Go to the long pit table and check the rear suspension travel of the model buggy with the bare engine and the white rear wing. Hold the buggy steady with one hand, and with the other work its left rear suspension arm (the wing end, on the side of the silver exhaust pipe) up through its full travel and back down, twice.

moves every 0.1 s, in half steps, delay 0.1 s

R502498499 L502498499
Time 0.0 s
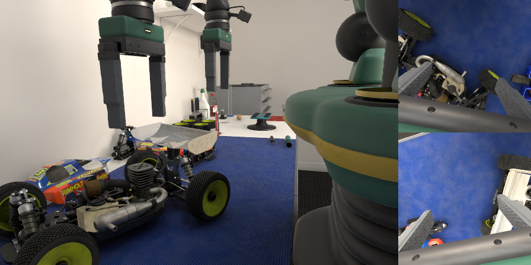C512 R511510444500600500464500407110e575405418 L474518363500600500464500407110e532407332

B497504496
B491514487
B485523479
B485523478
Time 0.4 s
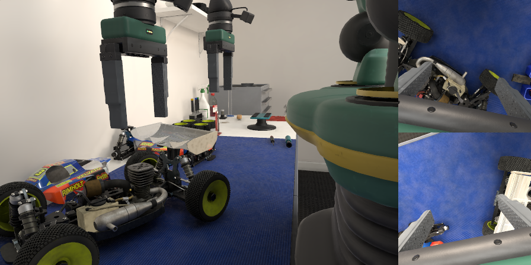C512 R514511443500600499461499408110e577405415 L475518363500600499461499408110e532407330

B491514487
hold
hold
hold
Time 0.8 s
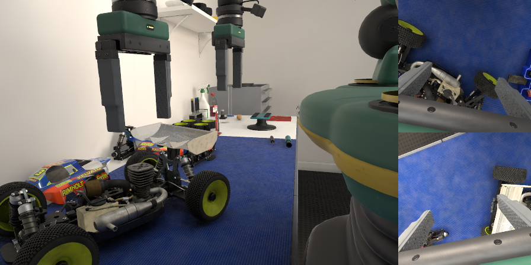C512 R518510435500600501458501409110e580405408 L476518356500600501459501409110e532407324

hold
hold
hold
hold
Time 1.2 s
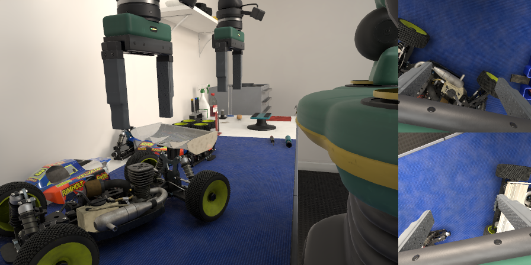C512 R519510439500600500458500409110e581405409 L477518359500600500459500409110e533407325

hold
hold
hold
hold
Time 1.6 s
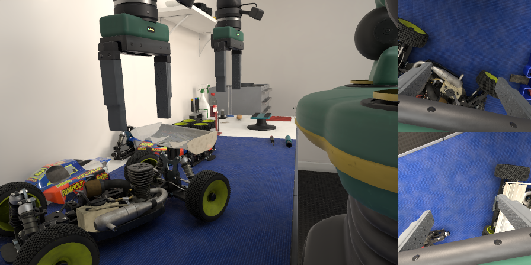C512 R518510438500600500458500409110e580405408 L476518359500600500459500409110e532407324

hold
Re502500510
hold
Re503502512
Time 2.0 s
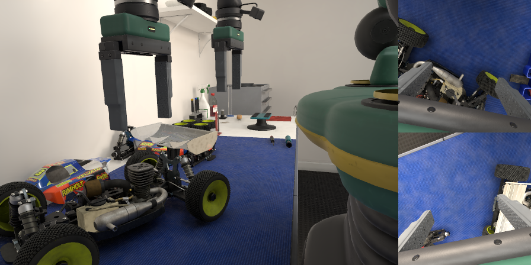C512 R518510438500600500458500409110e581405409 L476518359500600500459500409110e532407324

hold
Re504500514
hold
R502498499500500500460e505502515 L502498499500500500460
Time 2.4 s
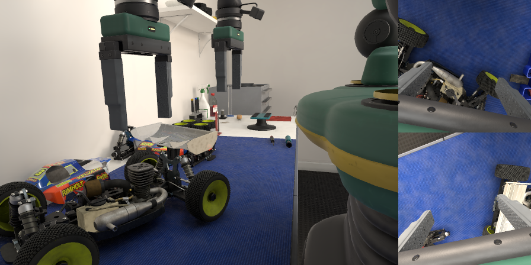C512 R518510438500600500458500409110e582405411 L476518359500600500459500409110e532407324

R503504492500496504460e508500508 L503498503500498500460
R504510489498492510466e511498495 L505496507500494500460
R503522483498484514500 L508496514500488500460
R505534481497478519500 L512498521500482500466
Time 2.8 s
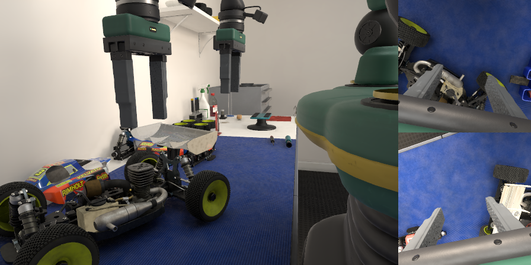C512 R518512436496600499462497407068e584405412 L477518360501600500462500408067e532407325

R506540484496476521500 L514498527500480500500
R507542486494478522500 L515496528501478502500
R505540487494478522500 L515496528501478502500
R505540487496476521500 L516496530500478500500
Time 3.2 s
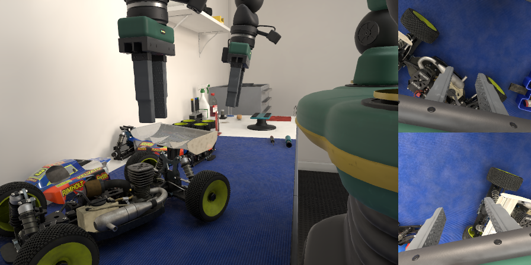C512 R519522433481598494480490403068e585404410 L479518366500600500477500403041e533408327

R503542488496476521500 L516496530500476500500
R503542488496476521500 L514496531502476499500
R503542488497476523500 L515496533502476499500
R505542487497476523500 L516496532500474500500
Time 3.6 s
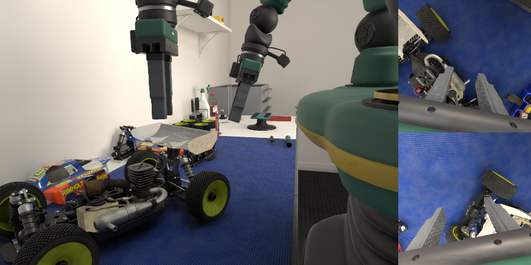C512 R519532430468594486499485401068e585405417 L482518373500600500494500400041e533408329

R505542487498476521500 L518496531500474500500
R503540488496476521500 L517496534500474500500
R501540488496476521500 L517496534500474500500
R503540488497476523500 L517496534500474500500
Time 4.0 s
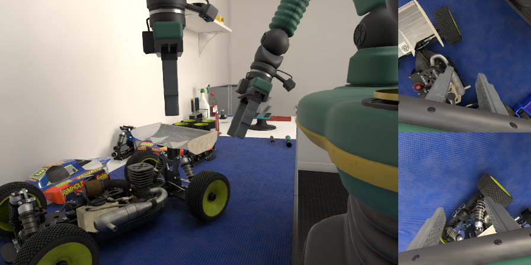C512 R520541428456587477519484403068e589413439 L486518380500600499514499401041e533409332

R502540484497476523500 L517496534503474501500
R501538482496476521500 L516498532503474501500
R502540484498478521500 L516498532500472500500
R499540483498478521500 L515498533500472500500
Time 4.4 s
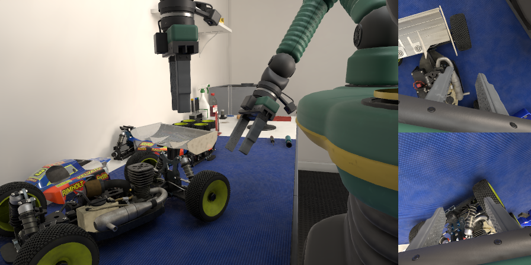C512 R520551425448578466539487409068e600433462 L489517388500600500533500406041e533410336

R499540483496476521500 L515498535502472499500
R498540481495476519500 L516500532502474499500
R501496497500500500500 L501498497500500500500
hold
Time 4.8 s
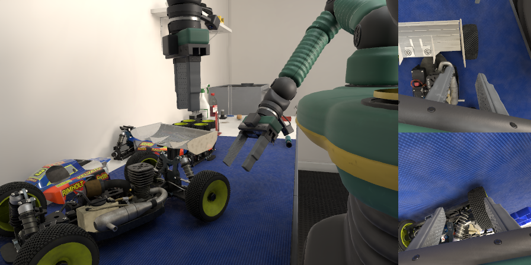C512 R520559423443570456554490416068e606453473 L492518395500600499550500413041e533412340

hold
hold
hold
R500500500
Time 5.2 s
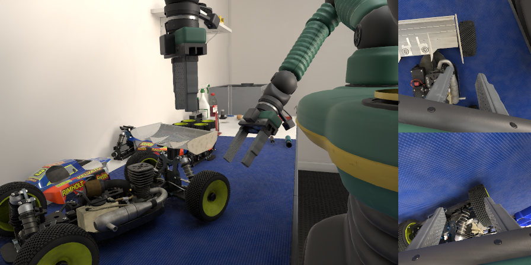C512 R520556423444572459550490414068e605448471 L491518393500600500546500411041e533411339

R501506497500496504500 L504496505500496500500
R501512493499492507500 L507496510500490500500
R502520490498488510500 L510498517500484500500e492504506
R501526487498484514500 L512500523502480499500e491506509
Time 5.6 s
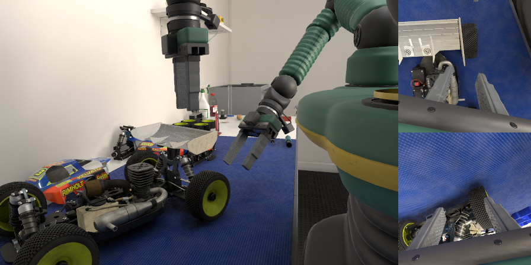C512 R520559423443570456553491416068e606452473 L492517395500600499550499413041e533412340

R496530486498484516500 L511502526503480501500e491508510
R495530485498482516500 L514502527501480502500e490508511
R494528481498482514500 L512506523500478500500e488510512
R491524480498484514500 L509510520502478499500e489510516
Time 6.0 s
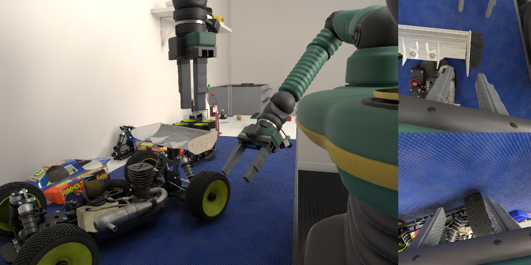C512 R519566420442562448565496424068e608465476 L494518401500600500563500422041e531413342

R493516484499488512500 L507510512502484499500e492508512
R494508487499492507500 L504506505500490500500e493506505
L502502499
hold
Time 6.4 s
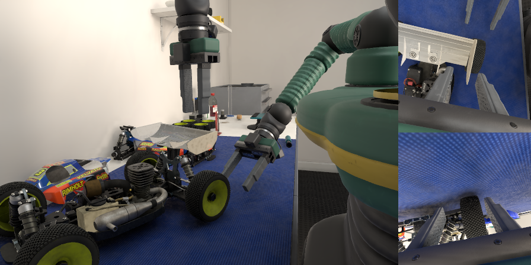C512 R517570417442557442571500430068e607475478 L496521404500600500571500430041e530415344

hold
L501498497
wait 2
R501496497 L502496495
R501494497 L502494495
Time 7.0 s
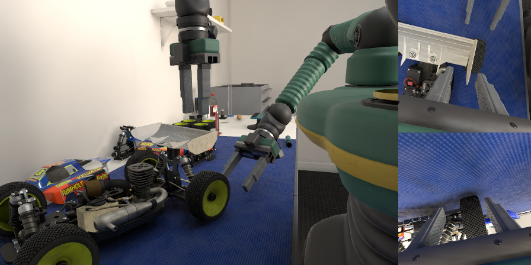C512 R517570417442557442571500429068e607475478 L496521404500600500571500429041e529415344

hold
hold
hold
R497510488 L507516495503498503500
R493522479499500503500 L510536493508494508500
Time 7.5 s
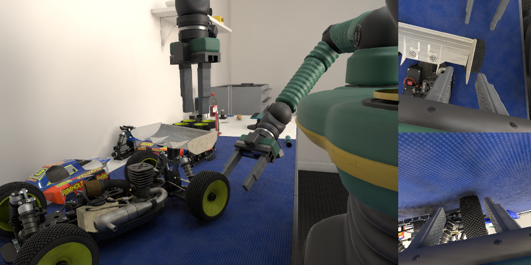C512 R517569417442557442571500429068e607474478 L496521404500600500571500429041e530415344

R485528472497500503500 L510548493509492509500
R480530465495500504500 L509552496508494508500
R474524461497500503500 L507556495506496504500e484512514
R468518462499500503500 L503554497503498503478e476516515
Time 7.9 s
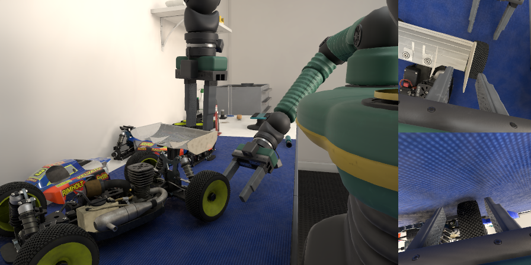C512 R514575412441554440571500429068e605485479 L497531403495600505574507433041e531415345

R464510459 L500540496
R465506461500500500482 L501524497500500500462
R476500471 L503510497
R486496482
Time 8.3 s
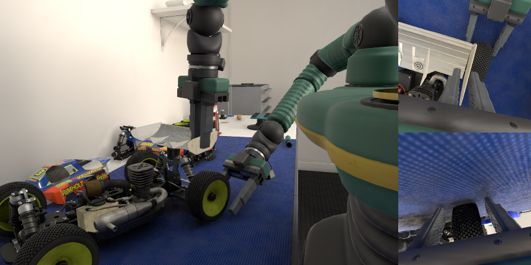C512 R507579403441553440571500430062e598493478 L498540403494600506574508434009e527418348

R494496492
hold
hold
hold
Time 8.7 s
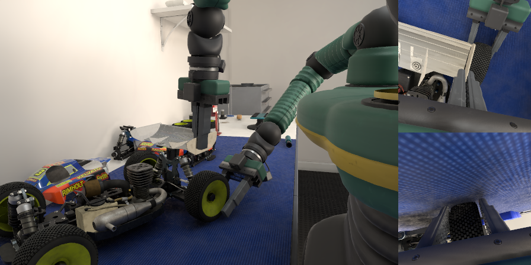C512 R505579401440554440571500429050e595494478 L498541402493600506575509434002e527418348

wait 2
R498490496
R498482496497500499500 L504500500
R496472495 L504502498
R494464496497500499500 L505506498
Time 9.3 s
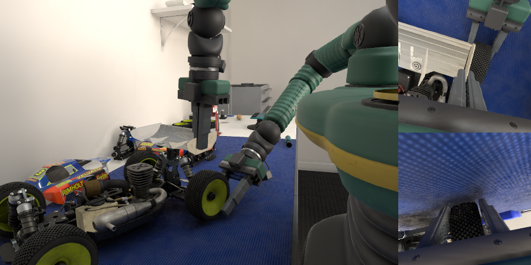C512 R505578401441554440570498429049e595493478 L498541402493600506575509434002e527418348

R492458497496500500500 L506508499
R491456495496498502500 L506510499
R489454496496498502500 L508512499
R487452495 L508514499
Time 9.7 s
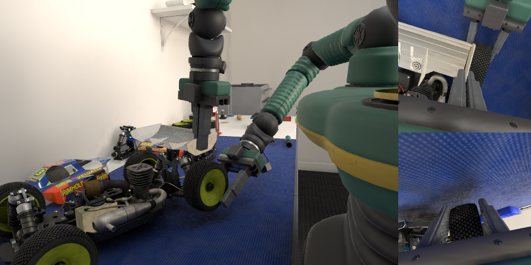C512 R504573402443555439570493429049e592487479 L498541402492600506575510434002e527418348

R487456495496498506500 L510514498
R489460494 L510514498
L512518497
hold
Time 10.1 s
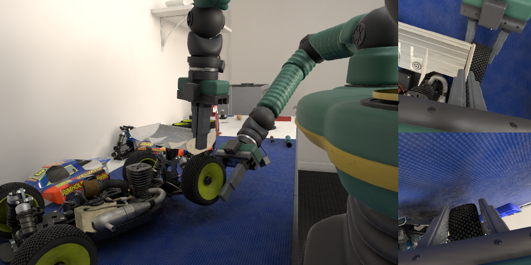C512 R504570402445556438569489429049e590481479 L497541402492600506575510435002e527418348

hold
R492472492 L514518496
R494480492500496515500
R496490491503496516500 L512514497
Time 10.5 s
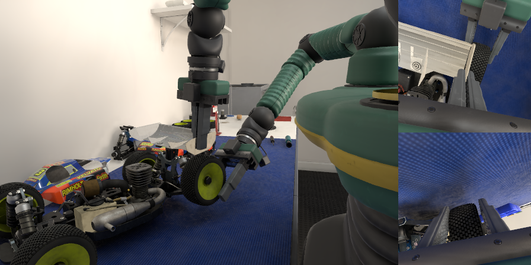C512 R504570402445556438569489429049e589481479 L497541402492600506575510435002e528418348

R499500492503498516500 L511508500
R501506493505498515500 L509502500
R502510495505498515500 L509500500
R502512495504498514500 L508498499
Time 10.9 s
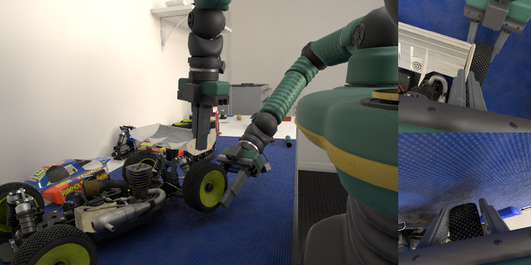C512 R504574402443555439570494429050e592487479 L497541402492600506575510435002e528418348

R502514495503498512500 L506496499
R500508496504498509500
R502502495 L504496498
R502498495
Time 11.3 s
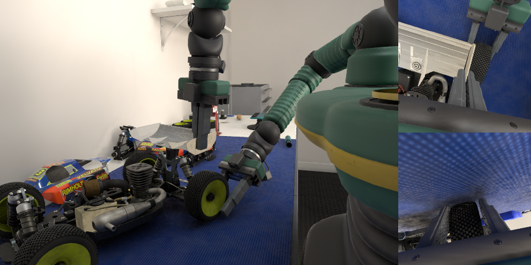C512 R504579402441554440570499429050e595493478 L497541402492600506575510435002e528418348

R502496495
R501490497
R500484496498498501500 L505498498
R498474495497498499500 L505502498
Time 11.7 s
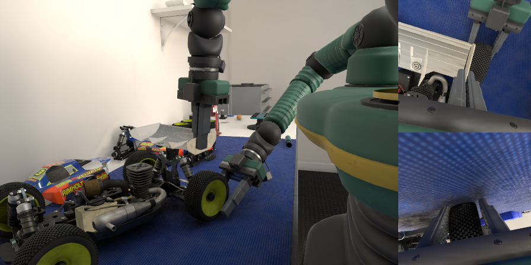C512 R505579402440554440570499429050e595494478 L497541403493600506575509435002e527418348

R498464495497500499500 L507504497
R496460495496500502500 L507506497
R493458494496498502500 L509508496
R491456495496498502500 L509510496
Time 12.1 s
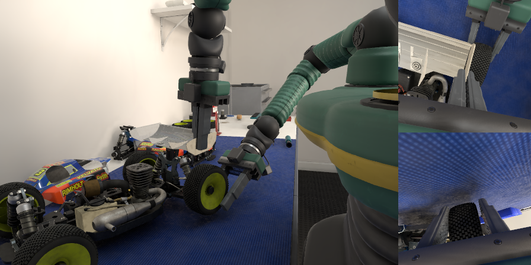C512 R504575401442555439570495429049e594489479 L497541402492600506575510435002e528418348

R489454494 L511514495
R489456494495500504500
R490460493 L514516496
hold
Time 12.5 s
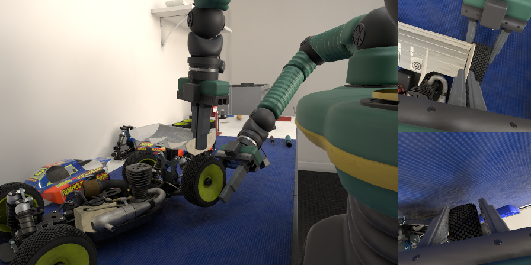C512 R504571402445556438570491430049e590483479 L497541402492600506575510435002e528418348

hold
hold
R492476492499500512500
R495484493 L512514497
R497494493501500513500 L513510499
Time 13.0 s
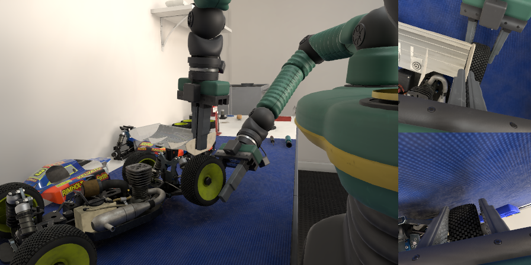C512 R504570402445556438570490430049e590482479 L497541402492600506575510435002e528418348

R499502494502500514500 L511506500
R499506494502500514500 L511502500
R500508496503500512500 L509500500
R501510497 L509498500
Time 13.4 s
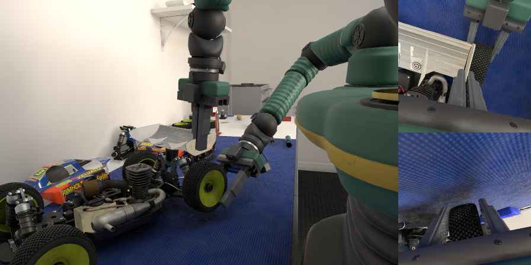C512 R504574401443555439570494429049e592488479 L497541402492600506575510435002e528418348

R501512497502498510500 L506496499
R501508497504498509500 L506494499
R501502497
R500498496
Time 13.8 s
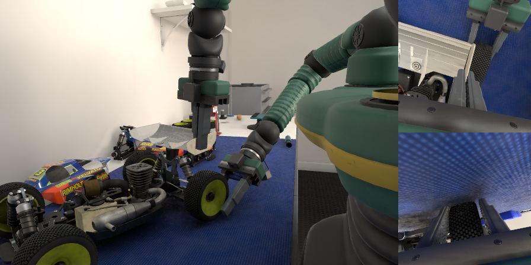C512 R504579402441554440571498429050e594493478 L497541402492600506575510435002e528418348

L504496498
hold
R501496497501500502500
hold
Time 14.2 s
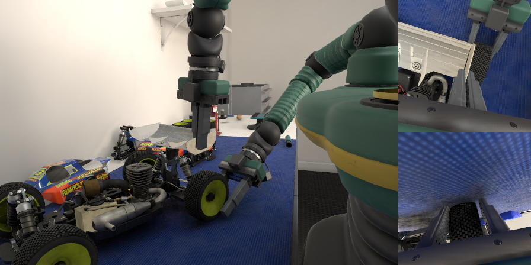C512 R504579401441554440571499429050e595494478 L497541402492600506575509435002e527418348

R504496498501500502518 L505496498501502497538
R511494506
R521492517
R535486535503500497500
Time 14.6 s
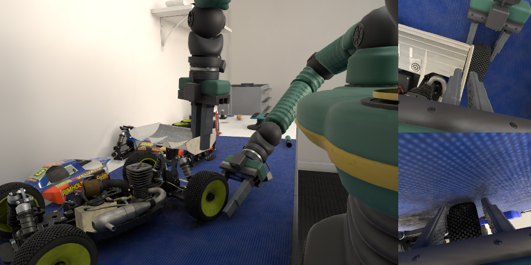C512 R505578402440553440571500429065e597494478 L498541403493600506575509434020e527418348

R546478545503500497540 L501494497
R550470550503500497540e540430502 L501476497
R551464547503498497528e536424497 L501454497500502500540
R549460546505498496500e538426492 L501430497500502500540
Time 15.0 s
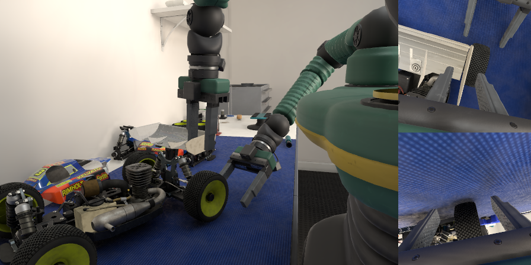C512 R514575411441556441570500429096e605484479 L498539403494600506575509434040e528417347

R547458543e538428487 L501410497500500500540
R544456540503500497500 L501402497500498500540
R538458536503500497500 L501406497500500500537
R530464528 L501422497
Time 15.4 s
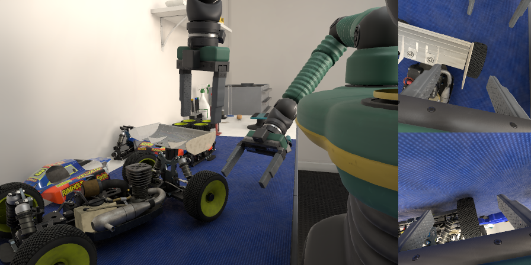C512 R525566421443559443571500429110e613467476 L498522403493600506575509434087e533412339

R522472521502500499500 L500444496
R511482510 L501470497
R503492503 L499488498
hold
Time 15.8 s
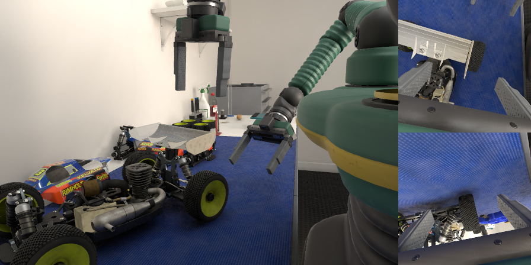C512 R529560426443560444570500429110e617459473 L498509402493600506574509434110e536409335

R501498497
hold
hold
hold
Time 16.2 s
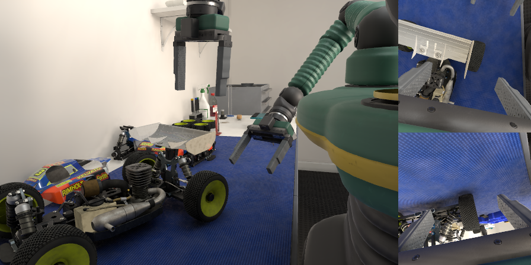C512 R530560426443560444571500429110e617459473 L498509402494600506574509434110e536409335

hold
hold
hold
hold
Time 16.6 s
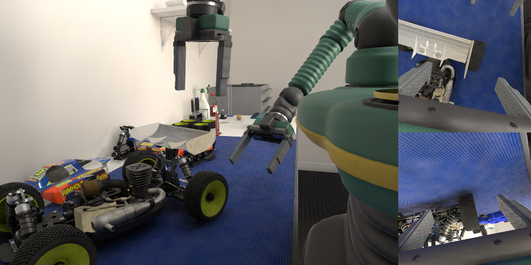C512 R530560426443560444571500429110e617459473 L498509402494600506574509434110e536409335

hold
hold
hold
hold
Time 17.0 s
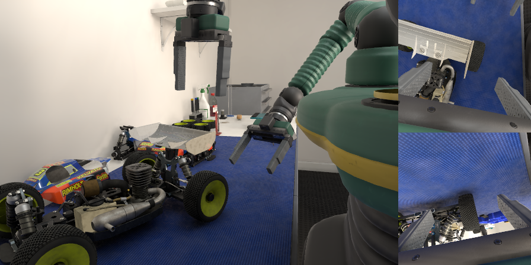C512 R530560426443560444571500429110e617459473 L498509402494600506574509434110e536409335

done
